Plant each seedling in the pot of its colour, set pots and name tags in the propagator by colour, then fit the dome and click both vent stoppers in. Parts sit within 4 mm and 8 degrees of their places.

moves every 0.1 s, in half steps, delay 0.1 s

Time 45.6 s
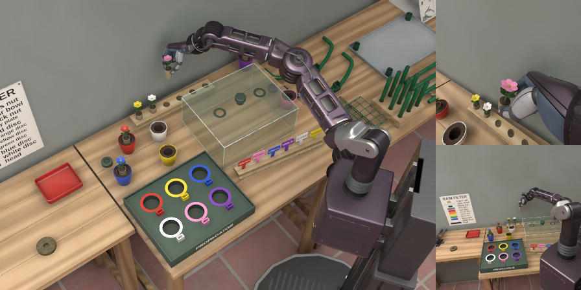C553 R471822571466588467430500571009t513524604i513554605m506537559r492534552l482533547e566793547

B497500498
B486500494
B471499487
B456499481
B446499476
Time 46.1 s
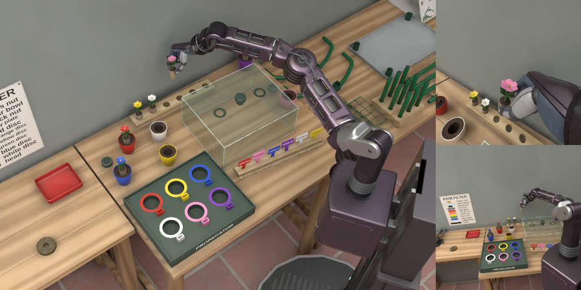C553 R481822572466588468431500573009t513524604i513554605m506537559r492534552l482533547e580793546

B439499473
B438499472
B441499473
B448499476
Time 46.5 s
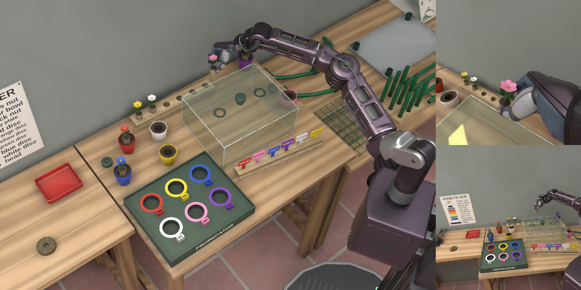C553 R516821573463588470437500578009t513524604i513554605m506537559r492534552l482533547e611793539

B459499481
B473499487
B488500495
hold
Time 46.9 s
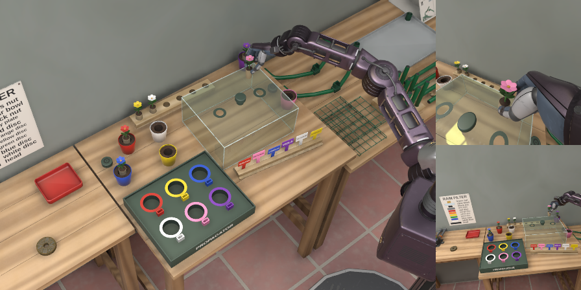C553 R538821573461588472441499581009t513524604i513554605m506537559r492534552l482533547e628793535

hold
hold
hold
hold
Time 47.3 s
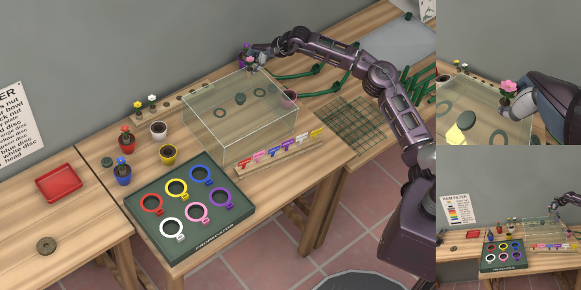C553 R536822573462588472441500581009t513524604i513554605m506537559r492534552l482533547e627793535

Rt499503499r500501499
hold
hold
R523502500
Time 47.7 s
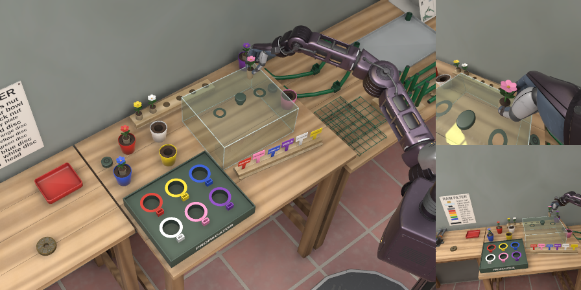C553 R536822573462588472441500581009t512524604i513554605m506537559r492535552l482533547e627793535

R548508507
R586520516
R611530520500498500500
R628544523
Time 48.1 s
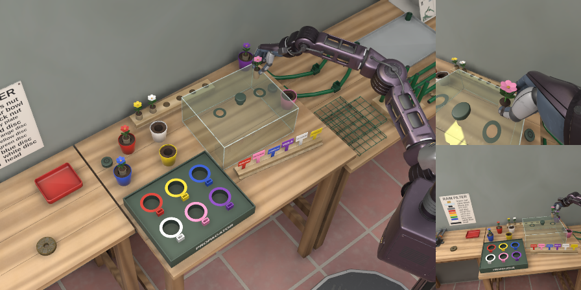C553 R547825575462588472441500581009t512524604i513554605m506537559r492535552l482533547e642795540

R630558522
R609576519500498497500
R583588514
R545582507
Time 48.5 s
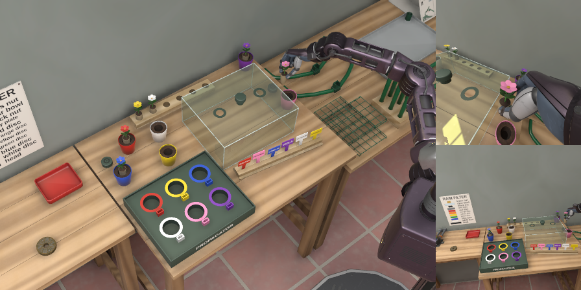C553 R570836580462588472440500580009t512524604i513554605m506537559r492535552l482533547e662803543

R517564501
R502536497
hold
Rt501504500
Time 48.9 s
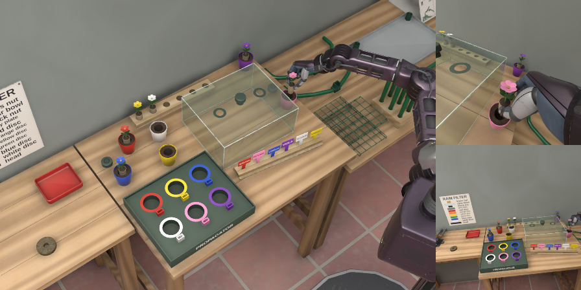C553 R573848580463588472440500580009t512524604i513554605m506537559r492535552l482533547e664807543

hold
hold
R497512498499500504500
R496526499498500509500
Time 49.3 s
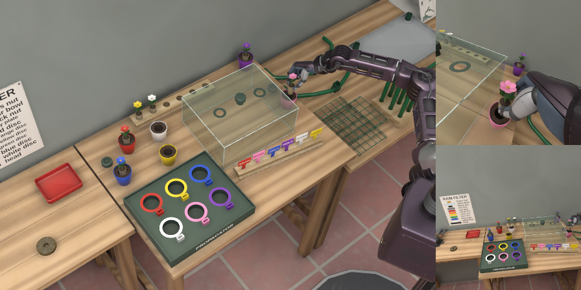C553 R573848580463588472440500580009t512524605i513554605m506537559r492535552l482533547e664807543

R497540500
R498540499
R500534497e494502501
R501526496
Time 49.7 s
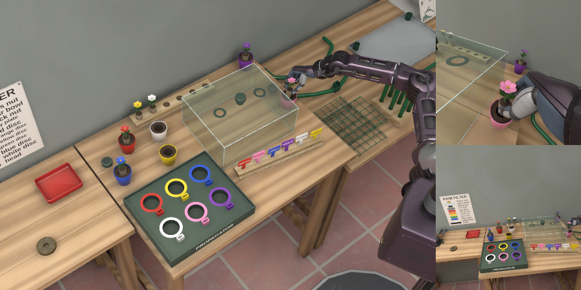C553 R573855581460587471440499580009t512524605i513554605m506537559r492535552l482533547e664809543

R500512497
hold
hold
hold
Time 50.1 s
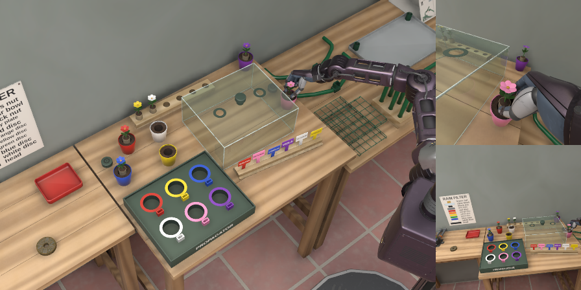C553 R573858581459587471440499580009t512524605i513554605m506537559r492535552l482533547e663809543

Rt500502500i500498500
Rt499500500i500499500
Rt500498500i500502500
Rt500496500i500504500
Rt501493500i500507500m500500501r500500501l500500501
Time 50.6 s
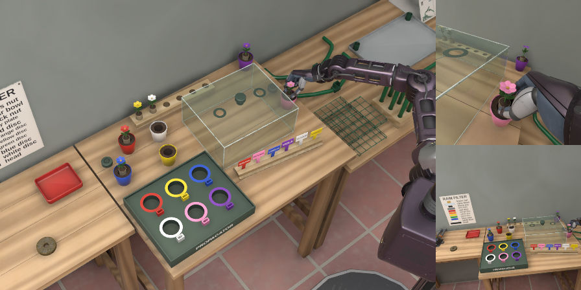C553 R573858581459587471440499580011t512522605i513556605m506537559r492535552l482533547e663809543

Ri500505500m500500502r500500502
Rt501497500
Rm499500502l500500501
Rm499500502r500500502l500500501
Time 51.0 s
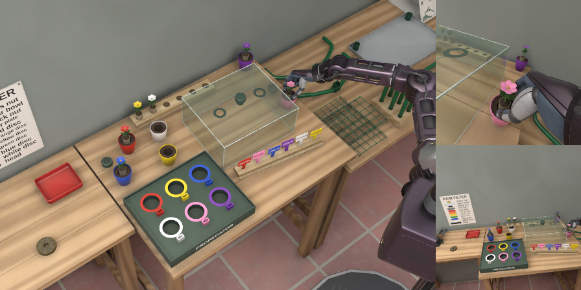C553 R573858581459587471440499580019t513517605i513561605m506537561r492535553l482533548e663809543

Rl500500501
R504490501m500500501l500500501
R514474505r500499501
R520450510
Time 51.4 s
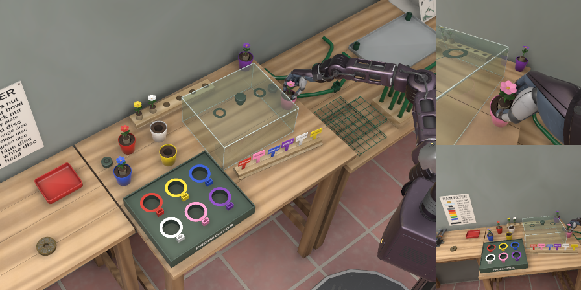C553 R574856581460587471440499580019t513517605i513561605m505537562r492534555l482533549e664809543

R521426512
R517404511
R509394505
R503402500
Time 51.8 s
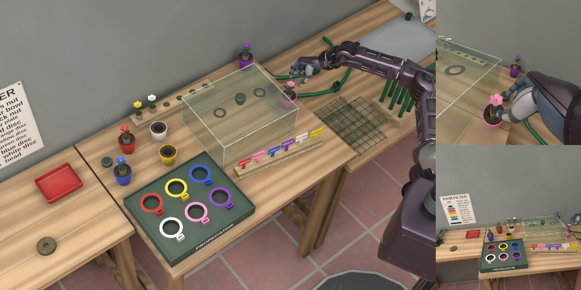C553 R577840584459587471440499580019t513517605i513561605m505536562r492534556l482533550e667806542

R498422496
R500452497
R500478497
hold
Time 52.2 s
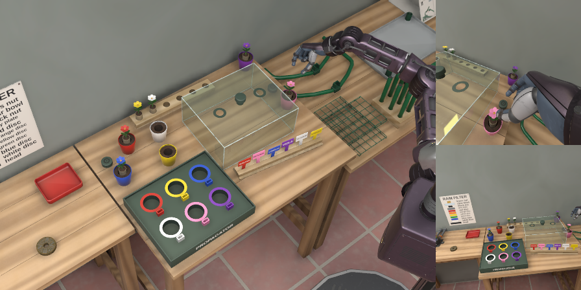C553 R577829583459587471440499580019t513517605i513561605m505536562r492534556l482533550e666803542

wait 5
R498500499
hold
hold
hold
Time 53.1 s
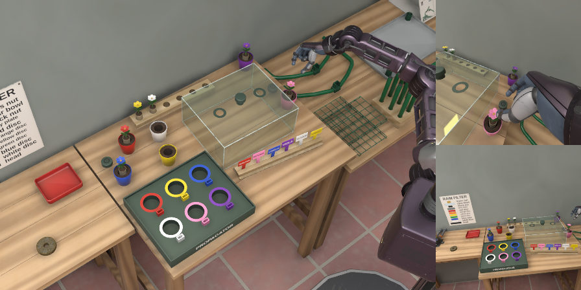C553 R577829584459587471440499580019t513517605i513561605m505536562r492534556l482533550e665803542

hold
B506503500
B517508500
B529514500
B540519500
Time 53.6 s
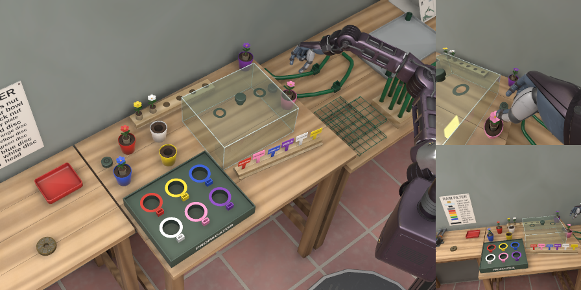C553 R571829584459586471440498580019t513517605i513561605m505536562r492534556l482533550e659803543

B549524500
B555527499
B558528499
B560529500
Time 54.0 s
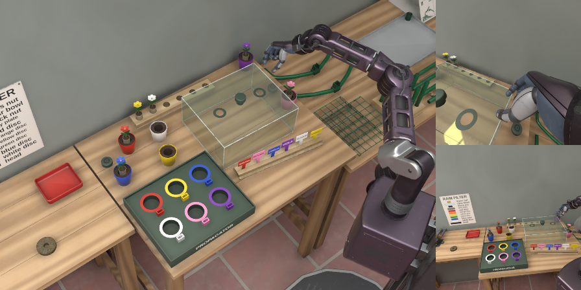C553 R546829584459587471440499580019t513517605i513561605m505536562r492534556l482533550e635803543

B559528500
B555527500
B548523500
B539519500
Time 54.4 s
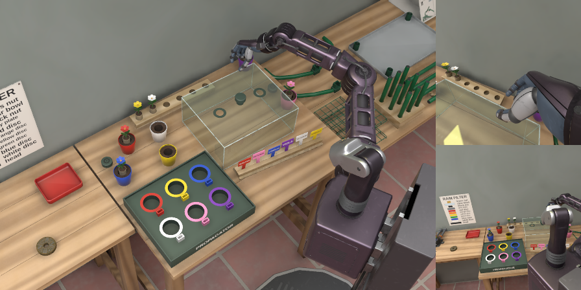C553 R520830585460587471440499580019t513517605i513561605m505536562r492534556l482533550e609803544

B529514500
B517509500
hold
hold
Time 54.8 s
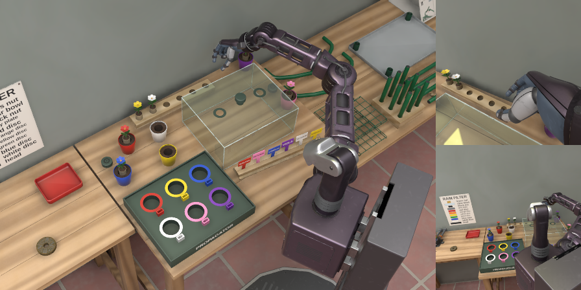C553 R511829585460587471440499580019t513517605i513561605m505536562r492534556l482533550e600803544

hold
hold
R495500496
hold
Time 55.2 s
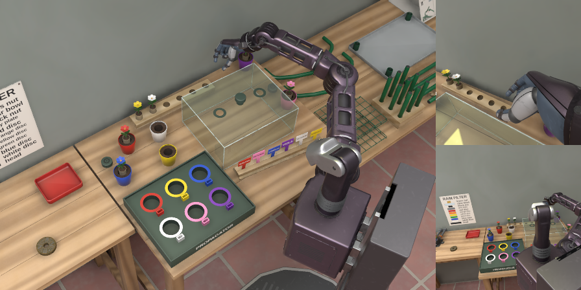C553 R512829585459587471440499580019t513517605i513561605m505536562r492534556l482533550e600803544

hold
R485504491500506500500t500498500i500502500
R462512483500514500500
R432524470501524498500i500502500
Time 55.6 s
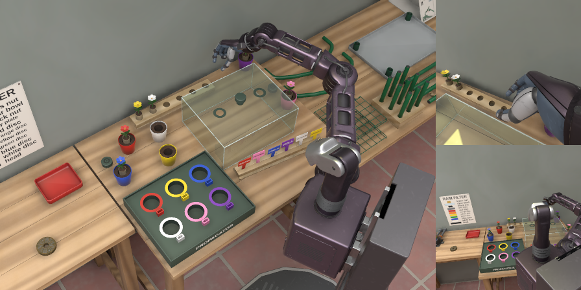C553 R509830584458587472443499582021t513516605i513563605m505537562r492534556l482533550e599802544

R408532462500534497500
R389538454500540497500
R378542451500544497500
R377544450501546498500
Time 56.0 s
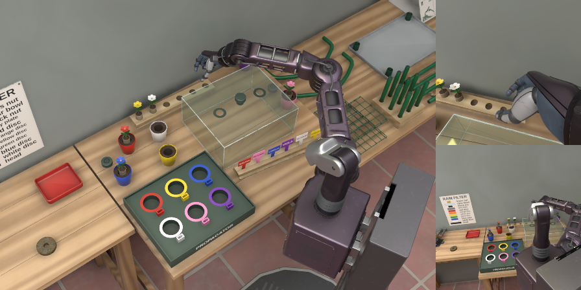C553 R489837577455588483464500593022t513515605i513564605m505537562r492534556l482533550e583799543

R377542450501548498500
R385538452500544500500
R397536456500540500500
R424532467500530500500
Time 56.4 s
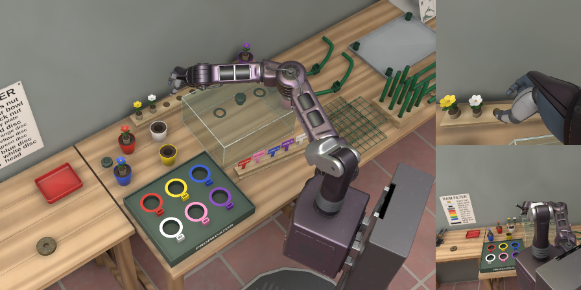C553 R467845568453588496492500600022t513515605i513564605m505537562r492534556l482533550e557799536

R453528479500518500500
R480518490500508500500
hold
hold
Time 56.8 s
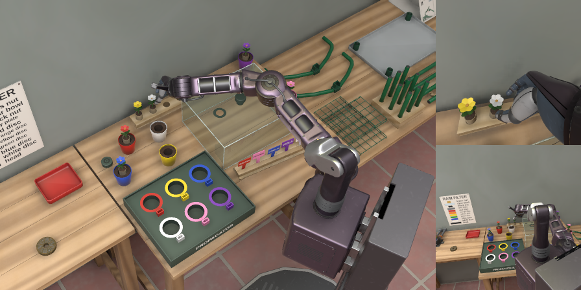C553 R461850566453588500501500600022t513515605i513564605m505537562r492534556l482533550e548801532

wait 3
R501496498
R503496500
hold
hold
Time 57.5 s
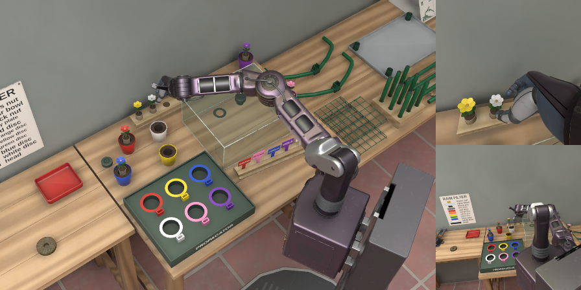C553 R461849566453588500501500600022t513515605i513564605m505537562r492534556l482533550e548801532

hold
R498514496e495500496
R495532496502502501500
R490550497
R486558499
